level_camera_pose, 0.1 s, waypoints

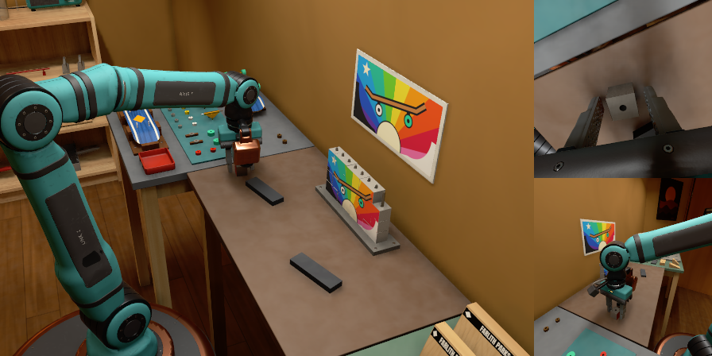R -74 778 1297, 0 100 0, 98 0 21, 50. Camera 801, 0 53 85, 100 0 0
R481695574500600500598500521050

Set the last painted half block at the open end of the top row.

R482695574500600500597500522050
